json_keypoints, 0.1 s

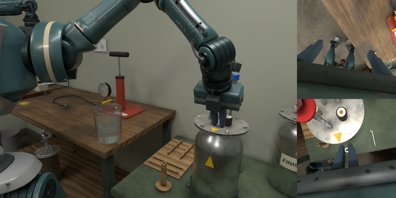R -72 -661 1010, 30 -27 -92, -67 -75 0, 9. L 484 27 1175, 0 0 -100, 0 -100 0, 110. Base. Camera -553 -408 1231, 95 -11 -29, -11 -99 0
{"right": {"points": [-107.8, -629.2, 1120.1, -62.2, -650.3, 1010.1, -81.5, -671.9, 1010.1]}, "left": {"points": [483.8, 26.8, 1294.9, 483.9, -38.2, 1174.9, 483.9, 91.8, 1174.9]}, "base": [0.0, 0.0, 0.000]}

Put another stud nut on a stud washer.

{"right": {"points": [-98.3, -660.1, 1126.8, -51.4, -677.3, 1017.2, -62.4, -694.3, 1017.0]}, "left": {"points": [483.8, 26.8, 1295.0, 483.8, -38.2, 1174.9, 483.8, 91.8, 1175.0]}}
